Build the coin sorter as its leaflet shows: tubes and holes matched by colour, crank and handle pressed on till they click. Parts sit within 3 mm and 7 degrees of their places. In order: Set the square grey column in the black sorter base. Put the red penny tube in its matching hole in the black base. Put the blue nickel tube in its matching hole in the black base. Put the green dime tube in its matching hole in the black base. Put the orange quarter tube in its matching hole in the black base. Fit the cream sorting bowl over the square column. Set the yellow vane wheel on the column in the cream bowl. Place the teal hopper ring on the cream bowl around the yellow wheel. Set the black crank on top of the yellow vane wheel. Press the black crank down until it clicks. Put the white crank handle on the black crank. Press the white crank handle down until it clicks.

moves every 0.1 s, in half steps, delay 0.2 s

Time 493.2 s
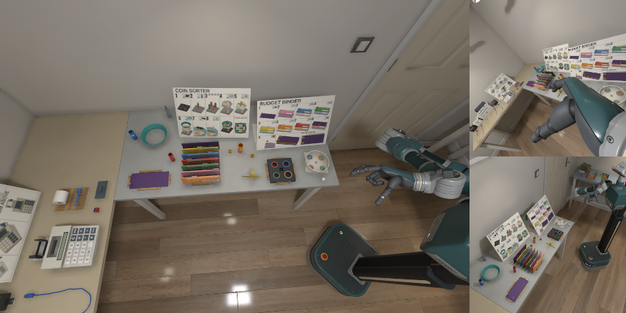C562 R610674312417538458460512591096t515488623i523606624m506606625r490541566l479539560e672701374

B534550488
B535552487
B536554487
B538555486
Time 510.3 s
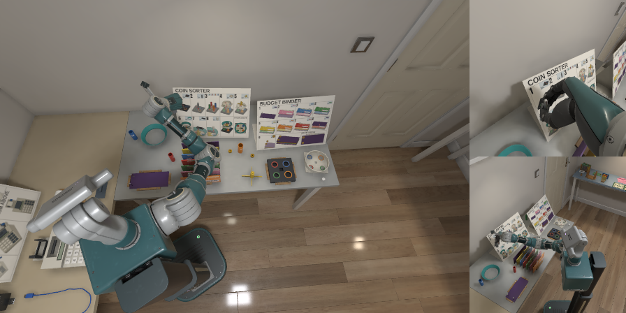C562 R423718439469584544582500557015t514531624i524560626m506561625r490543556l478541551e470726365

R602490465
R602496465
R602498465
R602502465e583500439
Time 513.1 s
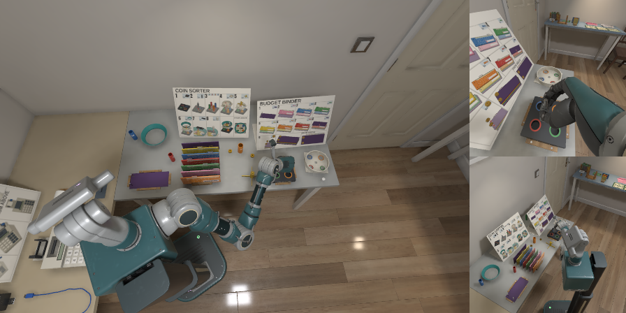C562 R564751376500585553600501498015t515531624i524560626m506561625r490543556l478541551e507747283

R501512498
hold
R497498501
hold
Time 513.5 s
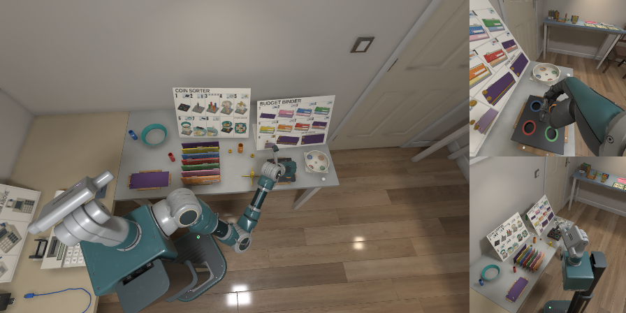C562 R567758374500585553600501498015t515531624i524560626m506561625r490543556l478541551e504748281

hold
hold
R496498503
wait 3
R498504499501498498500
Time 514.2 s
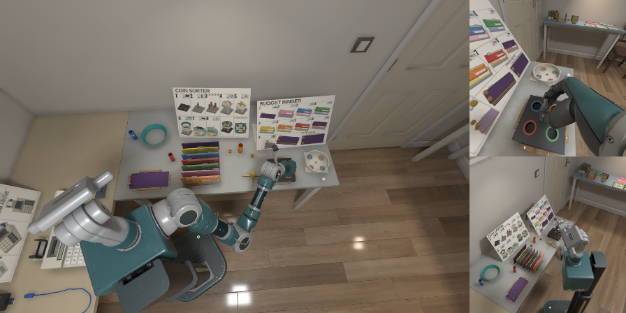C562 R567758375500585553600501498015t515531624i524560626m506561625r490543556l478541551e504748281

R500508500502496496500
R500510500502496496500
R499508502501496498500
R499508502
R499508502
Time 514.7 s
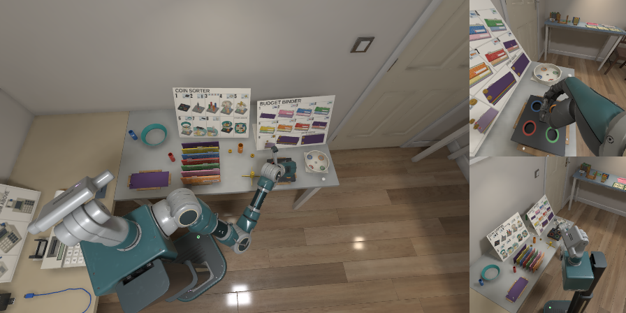C562 R567759375501585553600499500015t515531624i524560626m506561625r490543556l478541551e503748280

R497510501
R496514498t504517495i498489496
R498518499
R498516499
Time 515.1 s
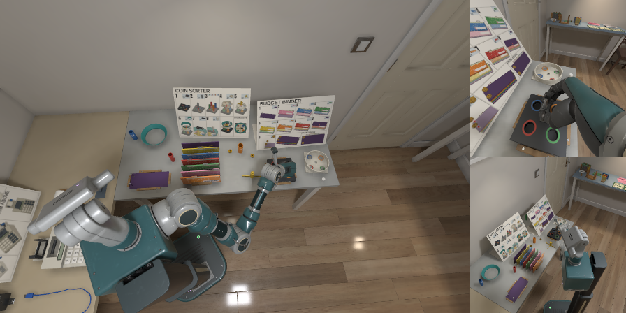C562 R567761375500585553600499501015t515531624i524560626m506561625r490543556l478541551e503749280

R498510499
hold
R498502499498500499500
hold
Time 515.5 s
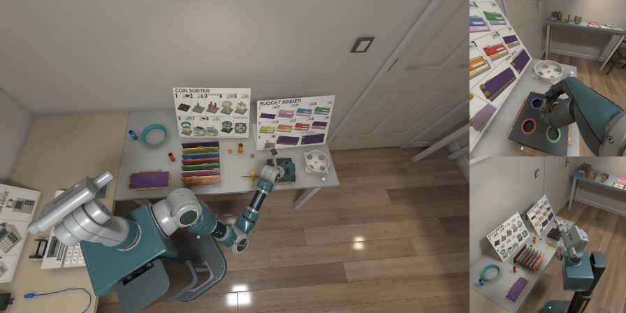C562 R567764375500584554600499501015t516530624i523560626m506561625r490543556l478541551e501749279

Rt501514496i499492497m499495498
R497500501t500505499i500497499m500498499
Rt500499500i500501500m500501500
R497498501t500499500m500501500
R498494499t500498500i499502500m500502500
R497480496t500498500i500502500m500503500
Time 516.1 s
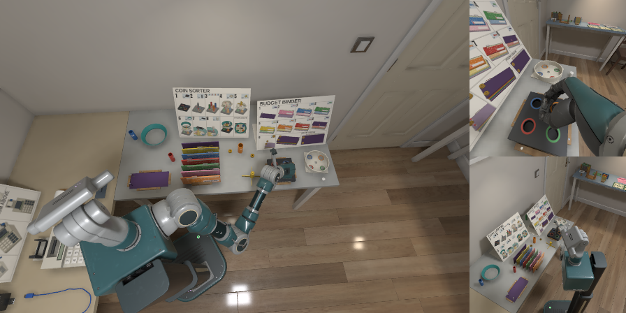C562 R567764375501585553600498501017t516529624i524561626m506561625r490543556l478541551e502749280

R495462493t500495500i500507500m500506500r500499501l500499501
R481438493503502499500t500490500i500512500m500511500r500499502l500499504e515490497
R464426499504504500500i500511500m500510501r500498506l500499503
R440432512506506501500r500499504l501499506
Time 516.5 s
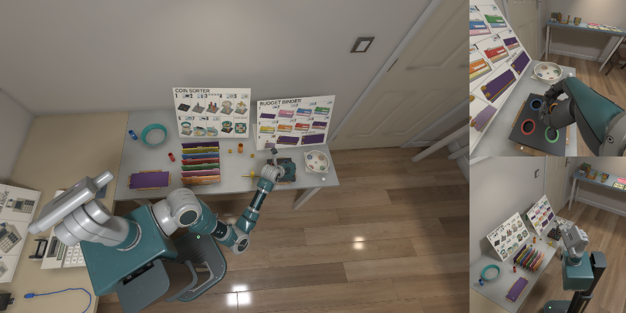C562 R567761374501585553600498501023t516526624i523564626m506565625r490543556l478541551e503749279

R420448524507508499500t499498500m500503500r500499507
R407464531509512500500r500499505l501499504
R403476535511514501500r500499503e467524537
R402484537512514499500r500500501e465524538
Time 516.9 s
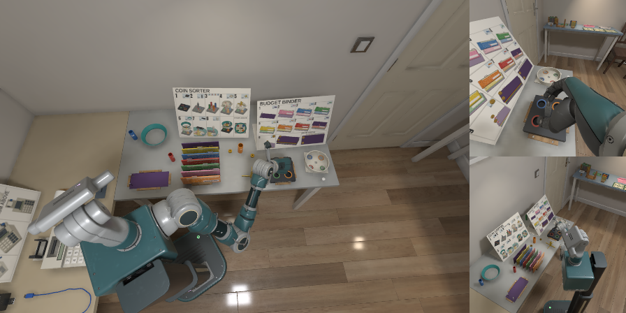C562 R556747376503582557600498497042t515518624i523575626m506575626r490541562l479540557e502750282

R400490536512514499500r500500501e458526541
R400494536512516499500e452526545
R401496539513516497500e448522548
R401498539513516497500e447520547
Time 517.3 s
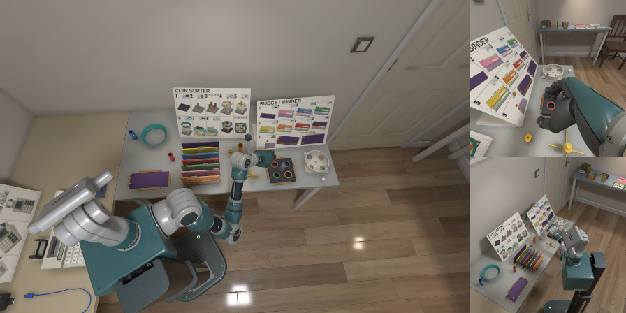C562 R535743384510577563599499486043t515518624i523575626m506576625r490540565l479539559e493755290

R401498539513514497500e446518548
R404496538513514497500e446514548
R404498538511514497500e443510549
R405500536508512497500e444506548
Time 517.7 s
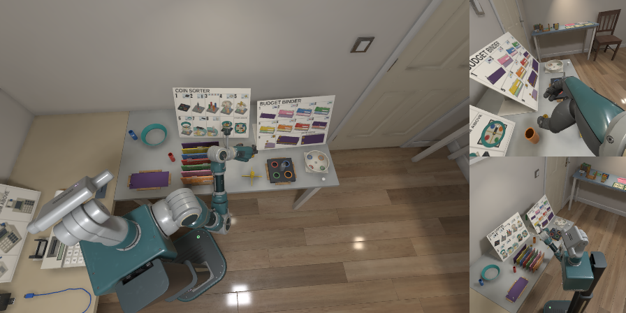C562 R515742392519571568596499473043t515518624i523575626m506576625r490540566l479539559e482760300

R410500535508508497500e448502543
R428500526505506498500
R451502517
R475500509503500499500
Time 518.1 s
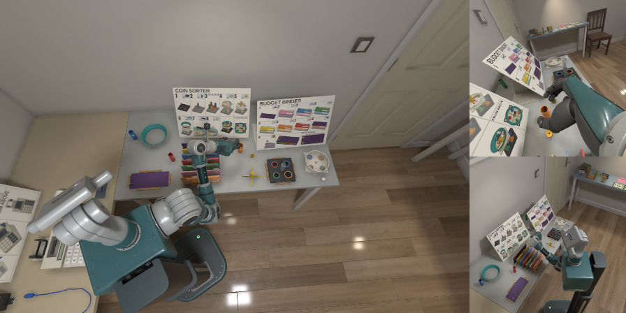C562 R495741400527565571593500465043t515518624i523575626m506576625r490540566l479539559e470761310

hold
hold
R500498496
B500500501
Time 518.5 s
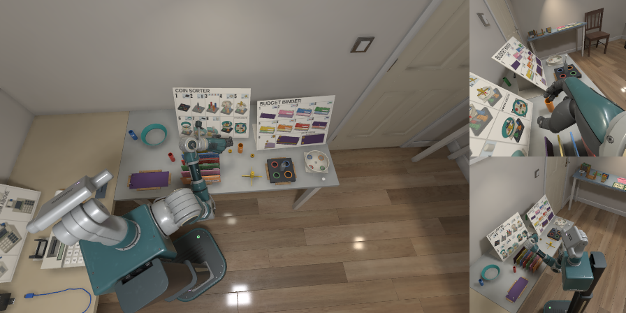C562 R488742403529564572593500463043t515518624i523575626m506576625r490540566l479539559e465761313

B497501510
R499500497 B492504526
B486507544
R498496495500500500500 B482508557
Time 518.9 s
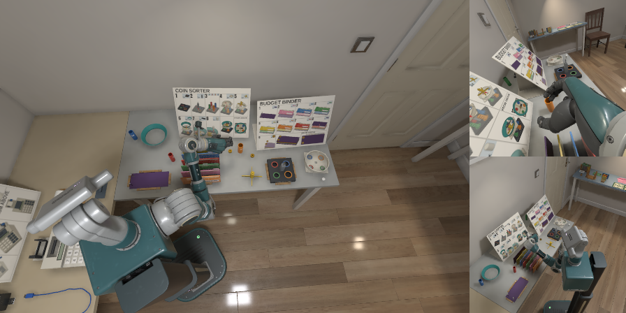C562 R487742403528564572593500464043t515518624i523575626m506576625r490540566l479539559e465761313

B479509564
R501500498 B479508563
B482507556
B487506543
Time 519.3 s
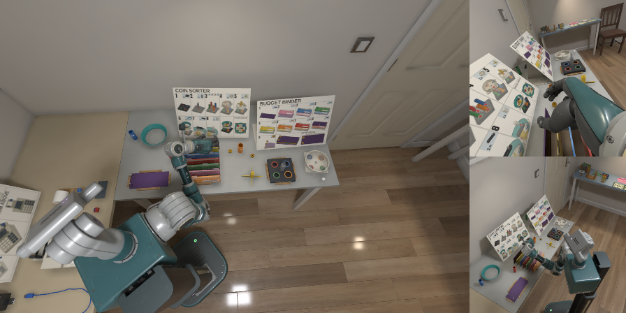C562 R465741402516564575598500479043t515518624i523575626m506576625r490540566l479539559e458761310

B493504526
hold
hold
hold
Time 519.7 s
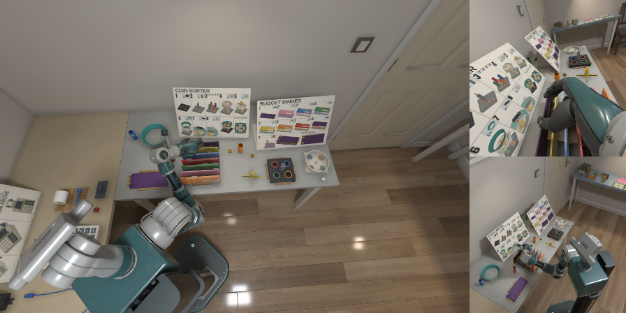C562 R448742399506564577600500492043t515518624i523575626m506576625r490540566l479539559e452761306

hold
hold
hold
hold
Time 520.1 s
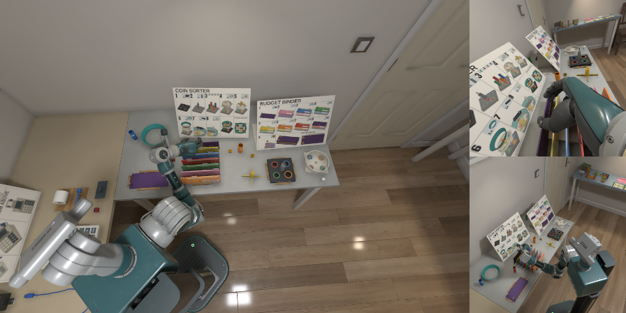C562 R448742399506564577600500492043t515518624i523575626m506576625r490540566l479539559e452761307

hold
R483498489
R465498477
R445500463
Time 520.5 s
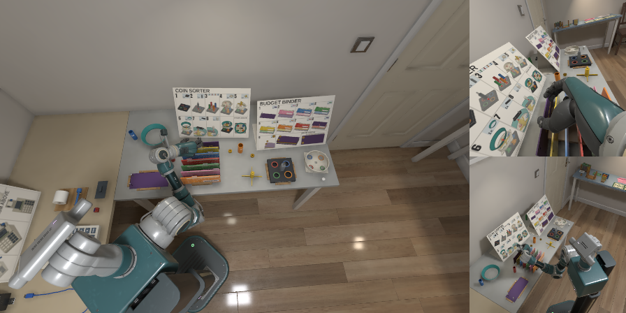C562 R447742399506564577600500492043t515518624i523575626m506576625r490540566l479539559e452761306

R431502451e468504479
R421504443e463502476
R418506442e458502472
R417514443e458500469
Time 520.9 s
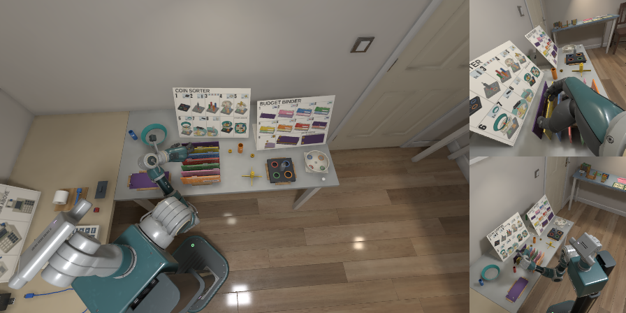C562 R435742391506564577600500492043t515518624i523575626m506576625r490540566l479539559e446762303

R420522450501500503500e471498478
R432542471e488498489
R449558494e500500500
R472558510e503502504
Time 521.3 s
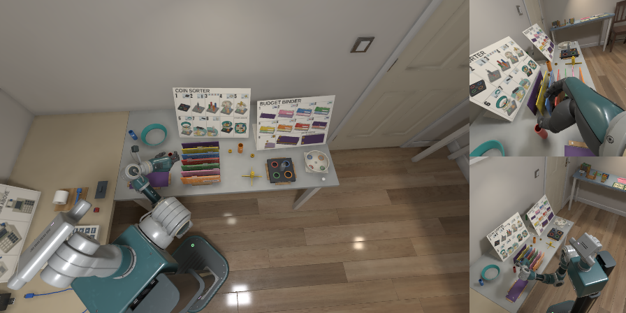C562 R417746380506564577600501492043t515518624i523575626m506576625r490540566l479539559e438762297

R490542515e504500502
R499520511e504500502
R502506501
hold
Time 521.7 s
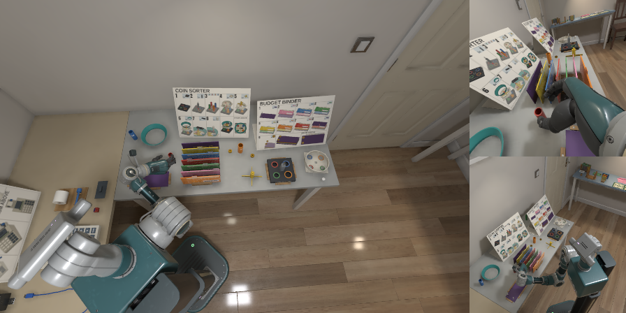C562 R412757382506564577600501492043t515518624i523575626m506576625r490540566l479539559e438762297

hold
R499498497
hold
R501506503t500501500i500498500
R502518510500502500500t501506499i500496499m500498499r500500499
R504530518t500502500i500497500m500498500r499500500
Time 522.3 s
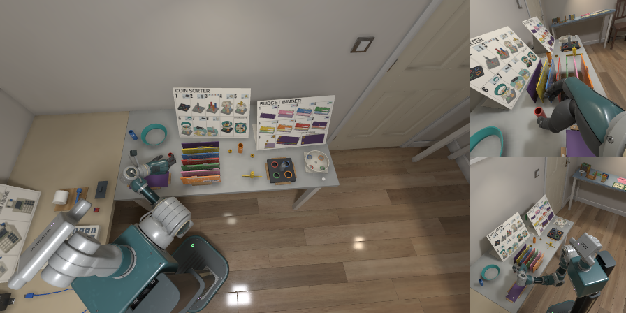C562 R412757382505564577600501492043t515518624i523575626m506576625r490540566l479539559e439762297

R504538522t500503500i500498500r499500500
R503540524499500502500t500509498i500495499m500496499r500500498l500500498
R502536522t500501500i500499500m500500501r501500500l500500501
R502524514i500501500m500499500l500500501
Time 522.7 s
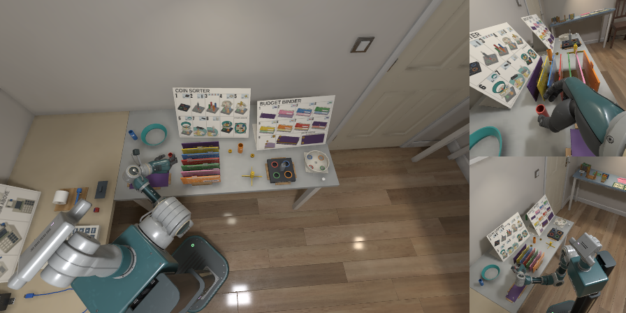C562 R412763386506564577600501491037t515521624i523572626m506574625r490540566l479539559e439762298

hold
Rm500499500
Ri500501500
hold
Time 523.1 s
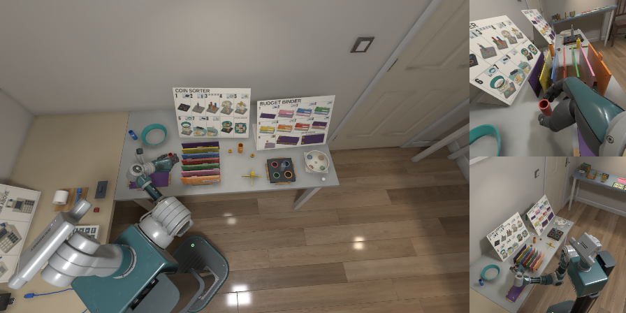C562 R413769390506564576600502491034t515523624i523571625m506572625r491540566l479539560e439762299

Rt500499500
hold
R502500496
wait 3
Rt500505500i500495500m500495500
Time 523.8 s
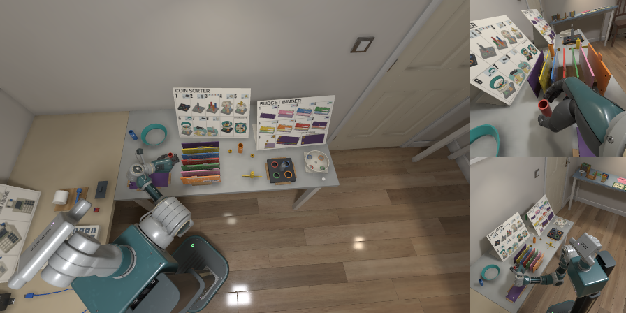C562 R413769390506564576600502491036t515521624i523572625m506572625r491540566l479539560e439762298

hold
Ri500495500m500495500
Rt500504500i500495500m500495500
Ri500495500m500495500
Rt500503500i500495500m500495500
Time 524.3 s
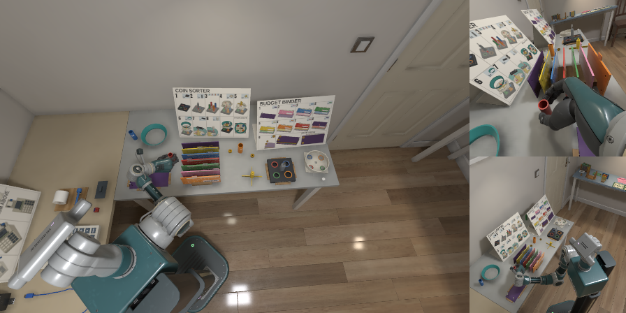C562 R413769390506564576600502491026t515526624i523567625m506567625r491540566l479539560e439762298

Rt500499500i500497500m500495500
Rt500503499i500499499m500499499
Rt501509498i500497499m500498498r499500498l500500498
Rt501515497i499496499m500497498r500500497l501500497
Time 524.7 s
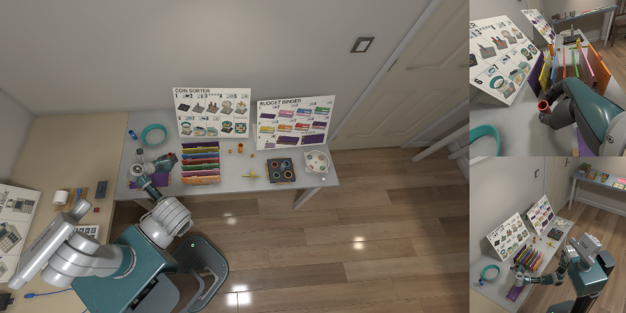C562 R413769390506564576600502491021t515526625i524563626m506562626r491540566l479539560e439762298

R501486498i499495499m500495498r500500497
R501462498i499493498m499494498r500500497l501501497
R502434501i499492498m499493498r500500497e494496524
R505412503r500500497l500500498e491492536
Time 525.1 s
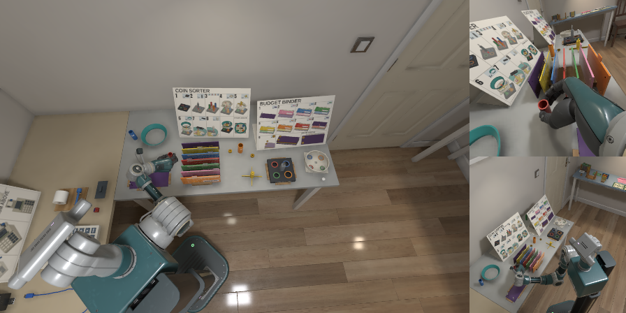C562 R413767390506565576600502491019t515529624i524564626m507563625r490540563l479539557e439762299

R516400508r500500497l500500498e489490544
R528398515e493488548
R549408519t501513496r500501498l500501498e506490550
R569424522e524492544
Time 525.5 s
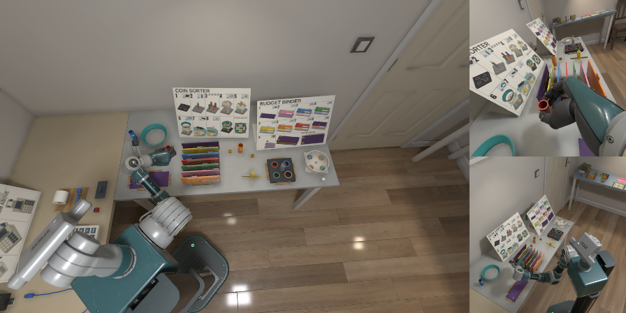C562 R415748391505565576600502491018t515529624i524563626m506562625r490540559l479540554e437761305

R586440522e538494535
R596454518r499501499l500501498e548496525
R601468514e550500512
R604478511500502500500e530504495
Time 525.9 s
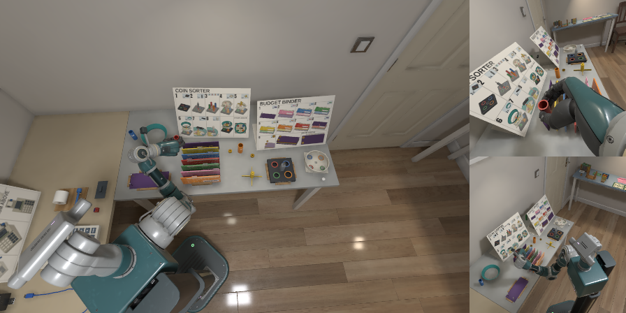C562 R431733396505565576600502492018t515529624i524563626m506562625r490541558l479541552e441759315

R605486510500506500500r500501499e522504491
R605492507500510500500e528502494
R605496505500514500500e513502493
R607500502500516500500e509502496
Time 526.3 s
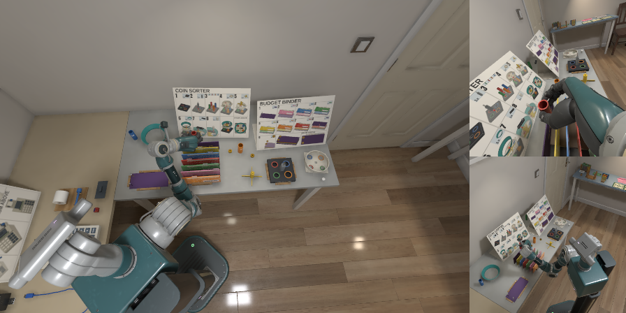C562 R453729400507565576599502489018t515529624i524563626m506562625r490542557l478541551e449759315

R604502500498520499500e521500504
R605502498498526499500e508496511
R605506498500530500500e490494515
R601508496500532500500
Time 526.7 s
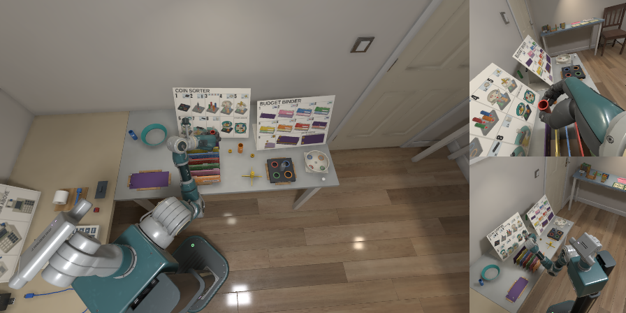C562 R477729401517566574597502477018t515529624i524563626m506562625r490542556l478541551e453759315

R598508494498534499500e493490530
R592508491498536499500e485486537
R583510491498538499500e496484538
R579510491500538500500e512482538
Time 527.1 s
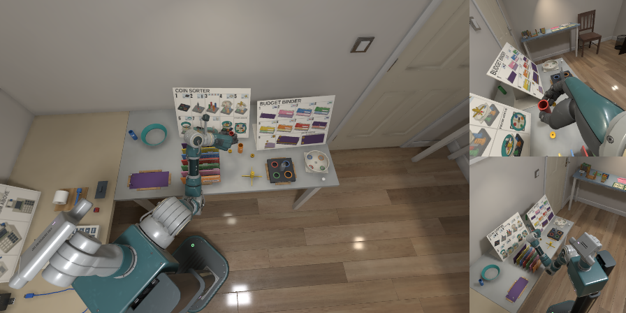C562 R499731400533566567589502454018t515529624i524563626m506562625r490542556l478541551e451758319

R577510490499538502500e521480538
R574512489499536502500
R572512488500536500500
R569512488500536500500t500513497m500495498r500501499e506474546
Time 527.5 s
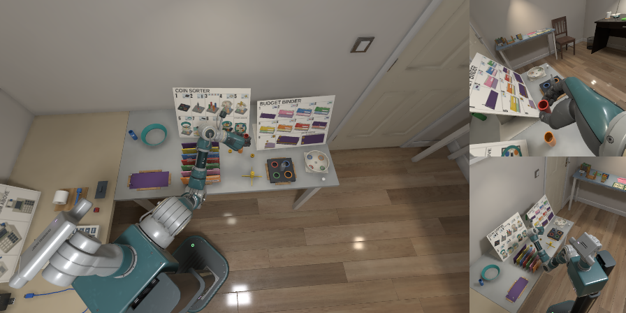C562 R517734398550567555573502431018t515529624i524563626m506562625r490542556l478541551e453754327

R570512487497536501500e501470550
R569516484497536501500
R570518482500536500500
R572522479500536500500
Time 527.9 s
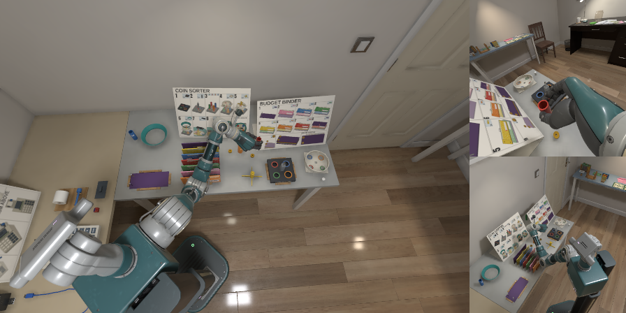C562 R533737396562568539552501415018t515529624i524563626m506562625r490543556l478541551e455749336

R573528472499536502500
R571536467499536502500
R560550461500534500500
R542568459500532500500
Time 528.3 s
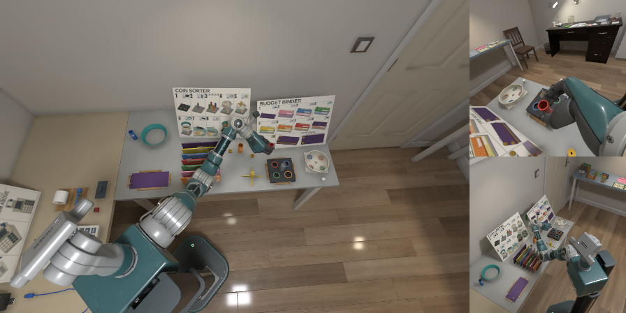C562 R549743391570569520527501404018t515529624i524563626m506562625r490543556l478541551e462743343

R523572465500524500500
R507562479499514502500
R498542490
R497518496502500501500
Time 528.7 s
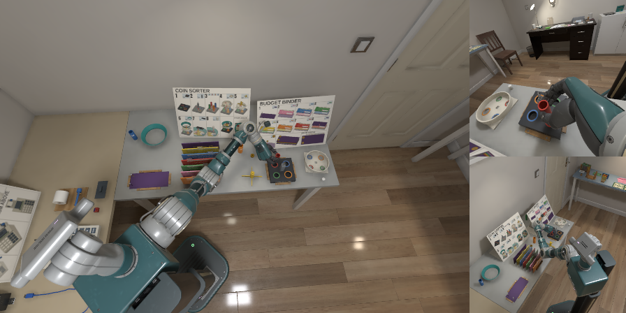C562 R557757383572569505506500400018t515529624i524563626m506562625r490543556l478541551e468740344

hold
hold
hold
R499502497501500498500
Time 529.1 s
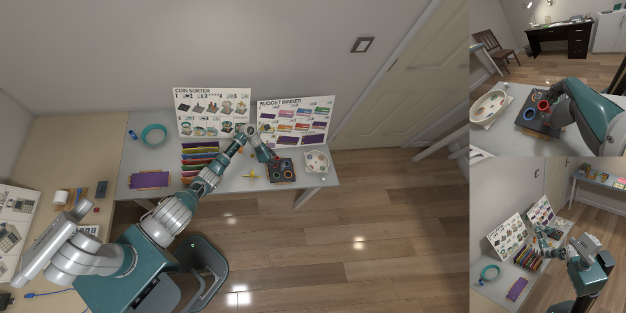C562 R557761383572569505506501400018t515529624i524563626m506562625r490543556l478541551e468741343

R499506497502500496500
R500506496501500494500
R500506496501500494500
R499506497502500496500
R499506497
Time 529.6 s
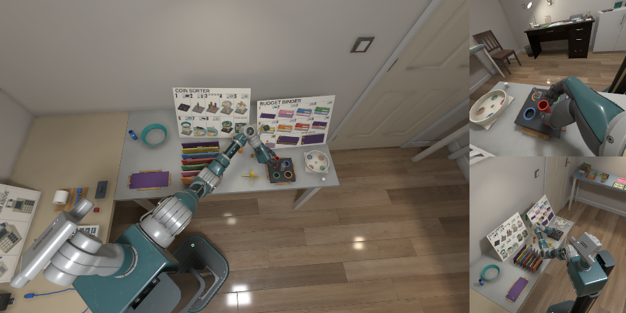C562 R557762383574567505505501400018t515529624i524563626m506562625r490543556l478541551e468741343

R499510497
R499514497
R499516497
R499516497
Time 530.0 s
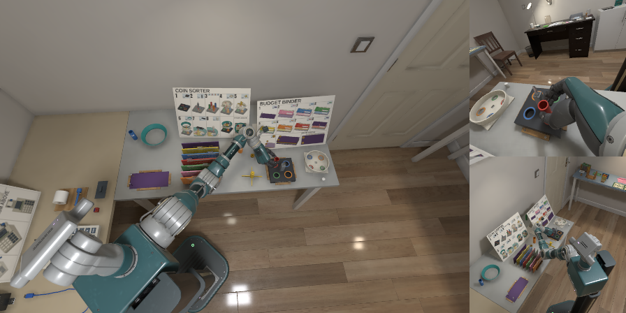C562 R557764383575566505505502400018t515529624i524563626m506562625r490543556l478541551e468742342

R499510497
hold
hold
Rt501507498i499496499m500497499
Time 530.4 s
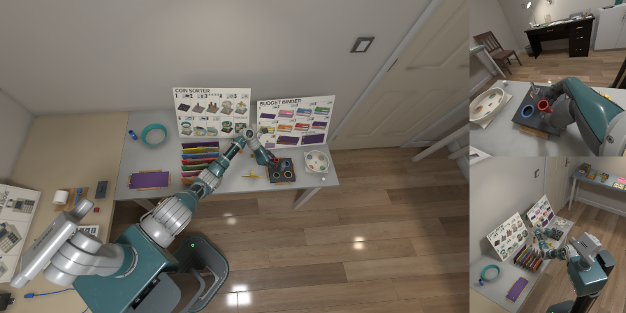C562 R557767383575566505505502400018t515529624i524563626m506562625r490543556l478541551e468742342

R499498497t499500500i500499500m500499500
R499496497t500499500i500501500m500501500
R499492497t500499500i500502500m500502500
R493476496t500499500i500503500m500503500
R482458495t500498500i500503500m500503500
R458442499501496498500t500493500i500508500m500509500r500499504l500499503
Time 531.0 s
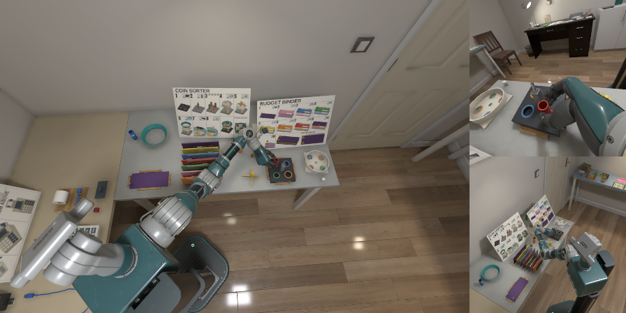C562 R557767383575566505505502400022t515527625i524564626m506563626r490543556l478541551e468742342

R436434503501490498500t500490500i500511500m500512500e449510498
R416444506499484497500r500498507l501498506e426512495
R403460508499480497500l500499504e421518486
R397476512499478497500t501499500r500500503l500500502e423520476
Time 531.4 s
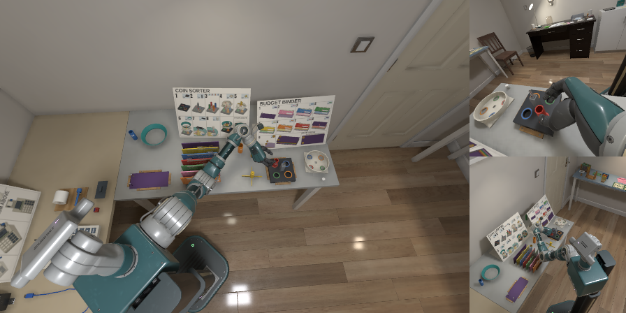C562 R549756383575566508509502400036t514521625i524572626m506572626r490542559l478541553e461744341

R396484514501476498500r500500502l500500502e411512476
R394490513501474498500r500500502l501499502e409510471
R394494513499472497500l501499503
R395498511499470497500r500500502
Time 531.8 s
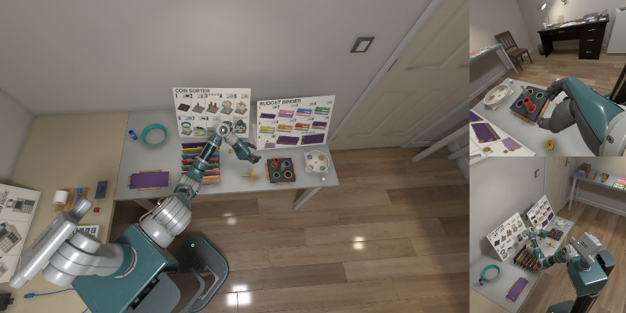C562 R527749386573565521525502403045t515517625i524577626m506577626r490541563l478540557e442748336

R397498512501468498500e454518445
R397500512501468498500e462518442
R397500512501466498500e461512444
R396500514501466498500e478514443
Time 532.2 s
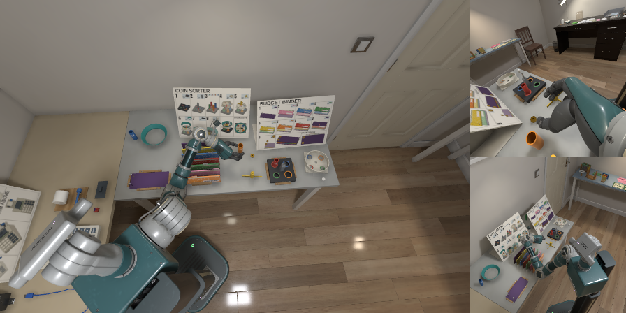C562 R504749390568564537546502411045t515517625i524577626m506577626r490541566l479539560e427751326

R397498512502464496500e511524447
R400500511502464496500e540528453
R401500512501464498500e541522465
R401500512503464499500e530514473
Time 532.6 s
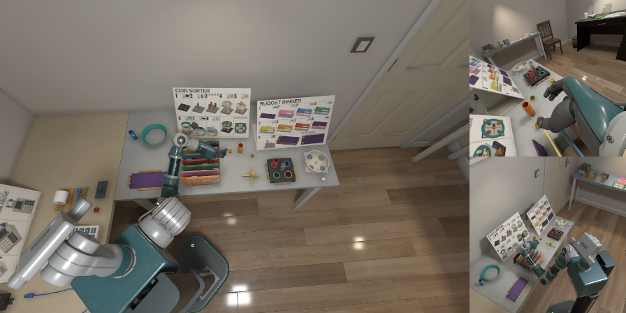C562 R481748393557562553567501426045t515517625i524577626m506577626r490541566l479539560e423755313

R401500514503464499500e524512481
R401500512501464498500e516508486
R403500513501462498500e508504488
R403500513502462501500e517504498
